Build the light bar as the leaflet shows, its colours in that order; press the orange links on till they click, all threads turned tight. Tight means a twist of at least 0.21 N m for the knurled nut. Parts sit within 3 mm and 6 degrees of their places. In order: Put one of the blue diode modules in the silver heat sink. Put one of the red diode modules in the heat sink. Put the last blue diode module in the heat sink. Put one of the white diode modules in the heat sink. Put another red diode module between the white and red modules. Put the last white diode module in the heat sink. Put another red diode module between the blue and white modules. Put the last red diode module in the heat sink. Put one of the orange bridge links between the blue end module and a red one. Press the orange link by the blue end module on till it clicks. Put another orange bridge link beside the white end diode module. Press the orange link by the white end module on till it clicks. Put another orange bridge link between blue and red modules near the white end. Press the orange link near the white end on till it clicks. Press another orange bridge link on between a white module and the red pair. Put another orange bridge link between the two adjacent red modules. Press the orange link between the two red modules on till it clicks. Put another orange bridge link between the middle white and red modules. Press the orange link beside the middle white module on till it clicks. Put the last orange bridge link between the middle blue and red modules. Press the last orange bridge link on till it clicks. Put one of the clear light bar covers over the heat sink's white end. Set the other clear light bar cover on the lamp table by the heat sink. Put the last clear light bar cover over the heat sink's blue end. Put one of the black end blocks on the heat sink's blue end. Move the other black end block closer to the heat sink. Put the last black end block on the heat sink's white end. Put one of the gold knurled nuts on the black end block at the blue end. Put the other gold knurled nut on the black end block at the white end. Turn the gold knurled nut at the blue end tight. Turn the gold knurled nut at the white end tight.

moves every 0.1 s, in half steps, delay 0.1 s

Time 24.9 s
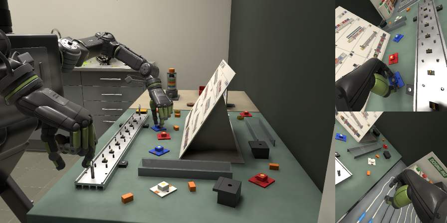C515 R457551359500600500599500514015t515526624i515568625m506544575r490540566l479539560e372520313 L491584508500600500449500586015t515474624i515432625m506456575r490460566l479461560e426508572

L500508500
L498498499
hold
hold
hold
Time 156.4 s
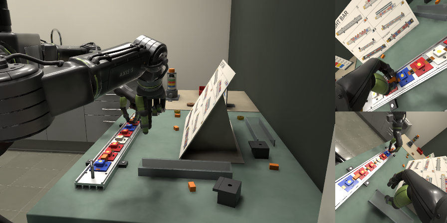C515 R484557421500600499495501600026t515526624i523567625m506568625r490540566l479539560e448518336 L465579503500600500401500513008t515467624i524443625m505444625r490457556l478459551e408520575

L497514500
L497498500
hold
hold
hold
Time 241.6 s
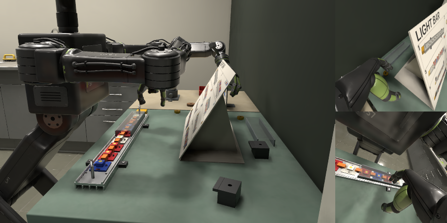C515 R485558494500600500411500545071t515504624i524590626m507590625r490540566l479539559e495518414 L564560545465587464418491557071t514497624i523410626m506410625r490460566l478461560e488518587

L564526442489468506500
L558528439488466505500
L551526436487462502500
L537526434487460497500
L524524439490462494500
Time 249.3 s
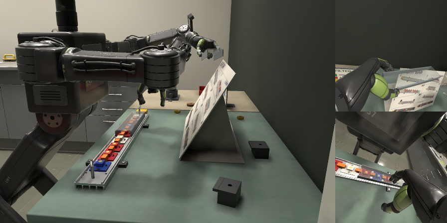C515 R484558494500600500411500545071t515504624i524590626m507590625r490540566l479539559e495517414 L545520555495552415400495503052t514487624i524420626m507419625r490458556l478458551e449514610

L427582468518498497500e435506510
L430584465518500500500t503476496r499499500e445504505
L432584462518500500500e455500503
L434582460516502500500e462496501
L432582459514504499500e470494498
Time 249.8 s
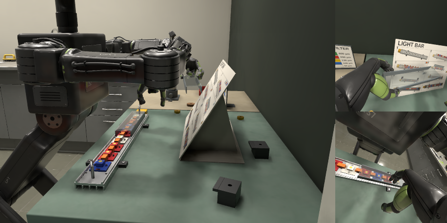C515 R484558494500600500411500545071t515504624i524590626m507590625r490540566l479539559e495518414 L523546546497567426400496500052t515487624i524420626m507419625r490457556l478458551e431514612

L429578457513508501500e477494499
L429572454511510502500
L430564455510512501500
L433556458507514501500
L456544472504510501500
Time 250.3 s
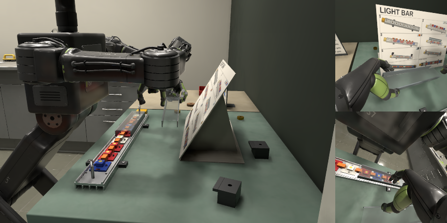C515 R484558494500600500411500545071t515504624i524590626m507590625r490540566l479539559e495518414 L504568535491575435400495508052t515487624i524420626m507419625r489457556l478458551e425512612

L481530486
L494514495
hold
hold
hold
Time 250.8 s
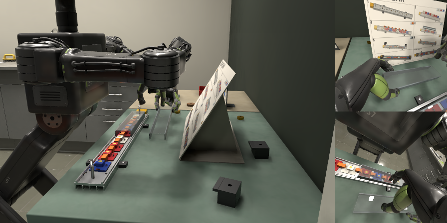C515 R485558494500600500411500545071t515504624i524590626m507590625r490540566l479539559e495518414 L498575531488577437401495512052t515487624i524420626m507419625r489457556l478458551e426512612

hold
hold
L500500497
hold
L498498496
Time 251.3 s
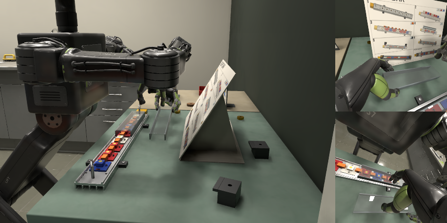C515 R484558494500600500411500545071t515504624i524590626m507590625r490540566l479539559e495518414 L498575531488577437401495512052t515487624i524420626m507419625r489457556l478458551e427512612

hold
hold
hold
L500502497
L500508497
L497510497
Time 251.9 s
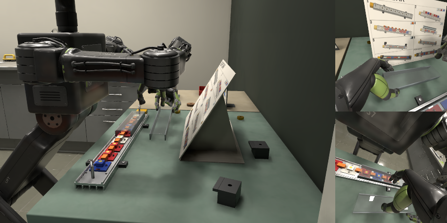C515 R484558494500600500411500545071t515504624i524590626m507590625r490540566l479539559e495518414 L498575531488577437401495512052t515487624i524420626m507419625r489457556l478458551e427512612

L497508497
L500508497
L500510497
L497510497
L497510497
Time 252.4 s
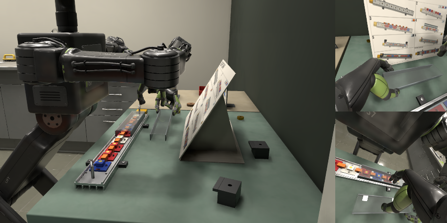C515 R484558494500600500411500545071t515504624i524590626m507590625r490540566l479539559e495518414 L498578531488577437401495512052t515487624i524420626m507419625r489457556l478458551e429513612

L500508497
L500508497
L497508497t501475495m499511498
L497510497
L497510497
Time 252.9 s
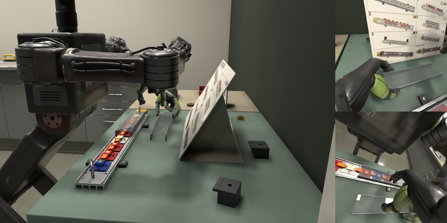C515 R485558494500600500411500545071t515504624i524590626m507590625r490540566l479539559e495518414 L498582531488577437401494512052t515487624i524420626m506419625r489457556l478458551e430513612

L498508499
L498508499
L500510497
L497498497
hold
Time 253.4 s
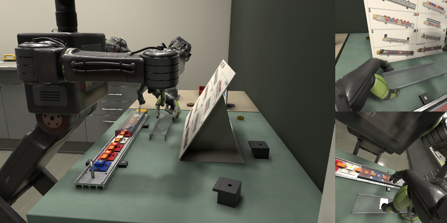C515 R484558494500600500411500545071t515504624i524590626m507590625r490540566l479539559e495518414 L498584531488576437401495512052t515487624i524420626m506419625r489457556l478458551e432514612

hold
hold
hold
hold
R505490504500498500500t500499500 Lt502480497i499510498m500509498
R511484512500494500500 Lt501493500i500504500m500504500
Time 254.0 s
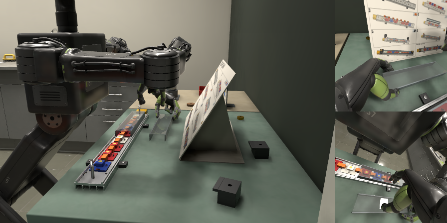C515 R484558494500600500411500545071t515504624i524590626m507590625r490540566l479539559e495518414 L498584531488577437401495512052t514487624i524420626m506419625r489457556l478458551e431514612

R526488531500484500500e505484552 Lt500501500i500499500m500499500
R540498546500476500500e503474582 Lt500503500i500497500m500497500
R540524546500472500500e497488588 L498490499t500504500i500495500m500495500
R532552536500470500500 L497482497t500509500i500491500m500491500r500501504l500500502
R520568520501472498500 L498472496t500507500i500494500m500495500l500501504
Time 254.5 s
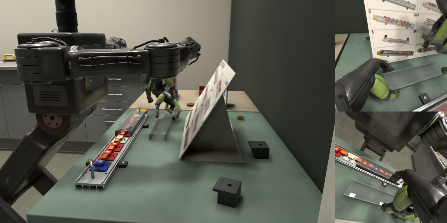C515 R494560505499600500404499527071t515503624i524590626m507590625r490540566l479539559e496514429 L498583531488577437401494512061t515491624i524415625m506414626r489457556l478458551e431514612

R508570507501476498500 L498462496t500503500r501503504l501503504
R501552498500486497500 L498436496r500501505l501502505
R498532499500494497500 L504408498r500501505l500500503
R498514499 L514396499r500499503l500500503
L527398502503504500500r500500502
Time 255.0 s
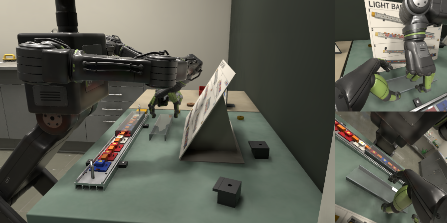C515 R496574506500600500401500512071t515503624i524590626m507590625r490540566l479539559e494523439 L499566531488577437401495512070t514496624i524410625m506410626r490460564l478460557e425511612

L549426505514516496500
R498498499 L566454507526528491500l501500501
L559478512536538486500r500500501
L538490517541546483500
L502494523541548477500
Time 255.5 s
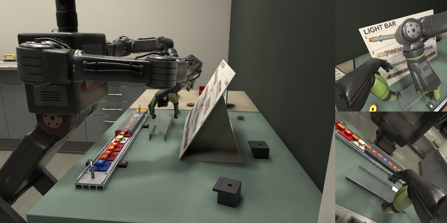C515 R496575507500600500401500512071t515503624i524590626m507590625r490540566l479539559e494523439 L512552534482587455405496531070t514496624i524410625m506410626r490460566l479461559e439514612

L471494527541548472500
L454498529536544471500
L453504523529540473500
L466508515521530479500
L482510508512518486500
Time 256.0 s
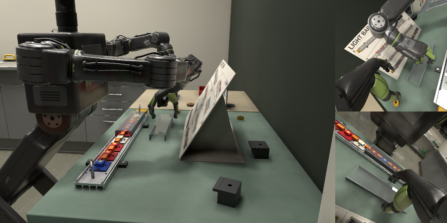C515 R496575507501600500401501512071t515503624i524590626m507590625r490540566l479539559e494523439 L505552544496600496428500569070t514496624i524410625m506410626r490460566l479461559e437513612

L492508503505508494500
hold
L497498497
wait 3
R494500495
R491502492
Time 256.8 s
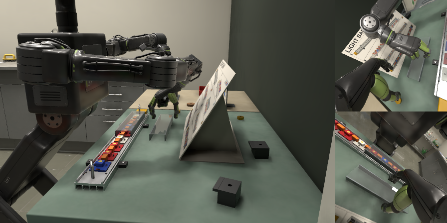C515 R496575507500600500401500512071t515503624i524590626m507590625r490540566l479539559e494523439 L504554545500600500432500573070t514496624i524410625m506410626r490460566l479461559e433513612

R488510489
R486518488e501508490
R491522492e500508497
R495524496e499510504
R498520499
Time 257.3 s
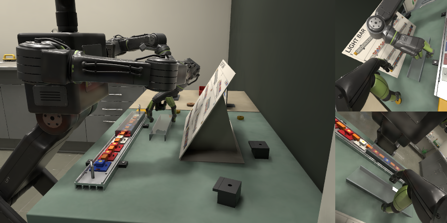C515 R494579505500600500401500512071t515503624i524590626m507590625r490540566l479539559e494525436 L504554545500600500432500573070t514496624i524410625m506410626r490460566l479461559e433513612

R498512499502500501500
hold
hold
hold
R498498499t500506500i500496500m499495500
hold
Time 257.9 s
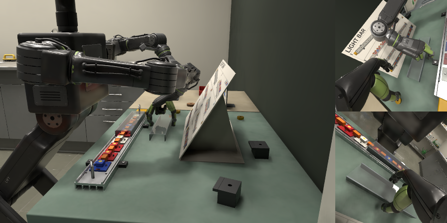C515 R494582505500600500401500512071t515503624i524590626m507590625r490540566l479539559e494527436 L504554545500600500432500573070t514496624i524410625m506410626r490460566l479461559e433513612

Rt500506500i500496500m500495500
Rt500505500i500496500m500495500
Rt500505500i500496500m500495500
Rt500504500i500495500m500495500
Rt500499500i500495500m500500499
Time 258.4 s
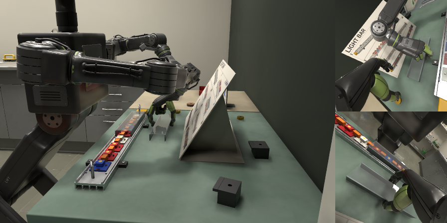C515 R494582505500600500401500512056t515511624i524583626m506582625r490540566l479539559e494527436 L504554545500600500432500573070t514496624i524410625m506410626r490460566l479461559e433513612

Rt500501500i499500500m500499500
Rt500507500i499499500m500497500r500500499
Rt501513499i499497499m500494499r500500497l500500497
Rt501515499i500494500m500493499l501500497
Rr500500497
Ri500493500m500492499r500500497l501501498
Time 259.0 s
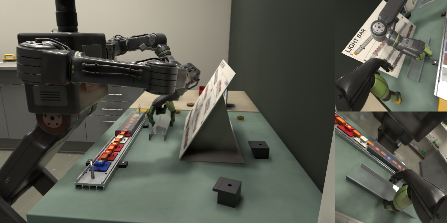C515 R494582505500600500401500512054t515513624i523582625m506581625r490540563l479539557e494527436 L504554545500600500432500573070t514496624i524410625m506410626r490460566l479461559e433513612

Rl501500498
R498496499r500500497l500500498
R498484499l500500498
R495468496r500501497l500500498
R487446478
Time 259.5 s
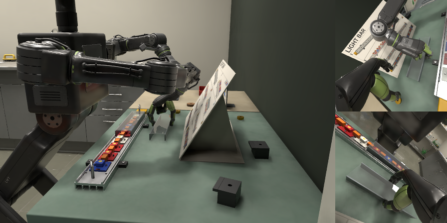C515 R494581505500600500401500512053t515513624i524581626m506581626r490540560l479540554e494526436 L504554545500600500432500573070t514496624i524410625m506410626r490460566l479461559e433513612

R477430459t500514498l500501498e510460455
R463436436
R451454417r499501499
R447470406
R445482404e488492404
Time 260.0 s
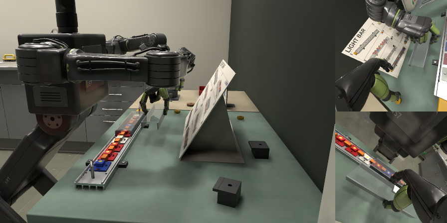C515 R486566492500600500401500512053t515513624i524581626m506581626r490541557l478541552e496519420 L504554545500600500432500573070t514496624i524410625m506410626r490460566l479461559e433513612

R445490404r500501499l500501499e481494406
R444496403e474498405 Le502504501
R444500403e467502407
R444498403e458502402
R444498403e450504406
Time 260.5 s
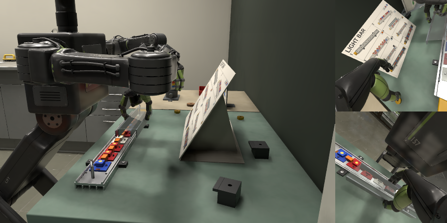C515 R471564465500600501401500512053t515513624i524581626m506581626r490542556l478542551e489518392 L504554545500600500432500573070t514496624i524410625m506410626r490460566l479461559e433514612

R445500404e443500410
R448508407
R455514421
R473522452
R490526481
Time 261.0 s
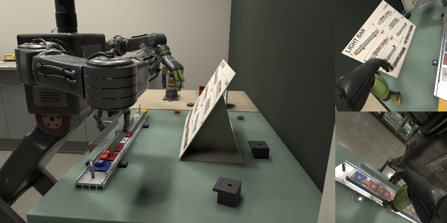C515 R457565440500600501401500512053t515513624i524581626m506581626r490542556l478542551e473519368 L504554544500600500432500573070t514496624i524410625m506410626r490460566l479461559e433514612

R498516496
R500506500
R500500500
hold
R498498499
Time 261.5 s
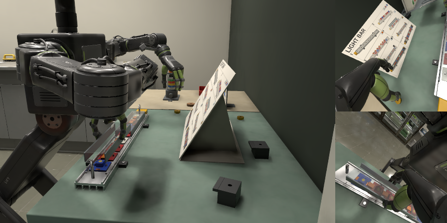C515 R456569438500600500401500512053t515513624i524581626m507581626r490542556l478542551e470521366 L504554545500600500432500573070t514496624i524410625m506410626r490460566l479461559e433514612

R499502502
R499504502
R499510502
R499514502
R499516502
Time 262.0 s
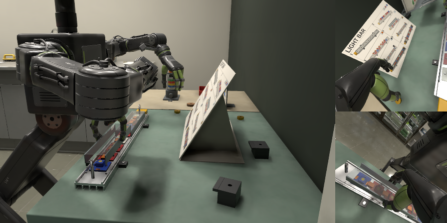C515 R456571439500600500401500512053t515513624i524581626m507581626r490542556l478542551e471522367 L504554545500600500432500573070t514496624i524410625m506410626r490460566l479461559e433514612

R498516499
R498516499
R498516499
R498512499
R498508499
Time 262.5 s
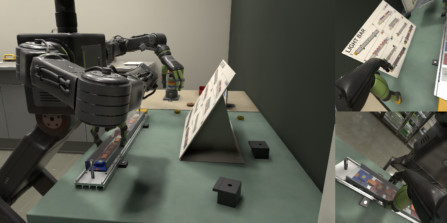C515 R456576439500600500401500512053t515513624i524581626m507581626r490542556l478542551e471525367 L504554545500600500432500573070t514496624i524410625m506410626r490460566l479461559e433514612

hold
hold
hold
R501500498
R505500497
R505500497
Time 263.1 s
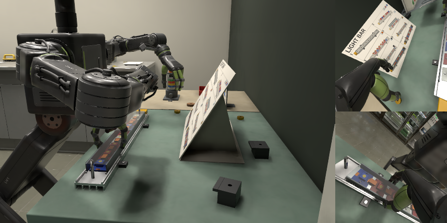C515 R456577439500600500401499512053t515513624i524581626m507581626r490542556l478542551e471526367 L504554545500600500432500573070t514496624i524410625m506410626r490460566l479461559e433514612

R501502498t501513499m499491498r500501500
R498502499
R493502499
R492500501
R496500499
